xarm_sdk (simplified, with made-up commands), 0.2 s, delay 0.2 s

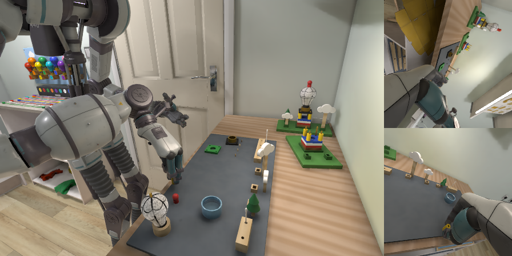R 423 -232 45, 4 -3 -100, 77 -63 5, 0, tips 22 43 153, 24 73 155, 9 54 82. L 318 127 146, 30 -72 62, -69 29 66, 119, tips 21 14 152, 30 -130 154, 6 -130 154. Base. Camera 632 -689 415, -26 88 -40, 96 25 -7
right.set_servo_cartesian([423.0, -232.2, 44.7, 176.9, -0.1, 50.6])
right.set_gripper_position(0)
right.move_thumb(21.5, 43.1, 153.1)
right.move_index(24.5, 72.6, 154.9)
right.move_middle(8.5, 53.9, 82.2)
left.set_servo_cartesian([318.4, 127.2, 145.9, 46.7, -24.5, 43.6])
left.set_gripper_position(850)
left.move_thumb(21.5, 13.7, 151.9)
left.move_index(29.9, -129.6, 153.6)
left.move_middle(5.8, -130.1, 154.5)
base.move(0.0, 0.0, 0.0)

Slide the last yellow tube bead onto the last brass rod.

right.set_servo_cartesian([480.0, -195.2, 76.7, 176.9, 0.0, 50.6])
right.move_thumb(22.3, 49.3, 151.5)
right.move_index(25.4, 65.9, 153.0)
right.move_middle(8.5, 54.9, 79.2)
left.set_servo_cartesian([318.6, 127.2, 145.9, 46.7, -24.5, 43.6])
left.move_thumb(21.5, 13.5, 151.9)
base.move(-0.1, -0.1, 0.0)
